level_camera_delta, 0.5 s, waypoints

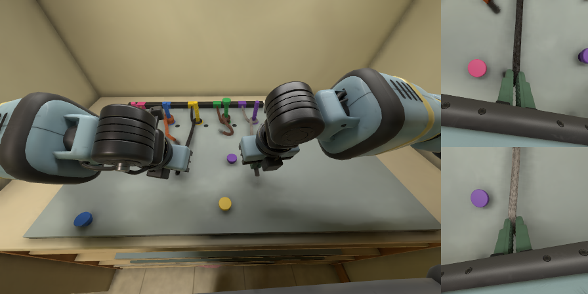R 97 327 241, -4 96 28, 99 0 14, 6. L -115 328 239, 7 90 44, 99 0 -16, 6. Base. Head -3 47. Camera 1194, 0 73 68, 100 0 0

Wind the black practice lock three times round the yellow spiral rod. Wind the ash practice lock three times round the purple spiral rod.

R527478557499500500494 L519476561500500500494 B500500500 E500499
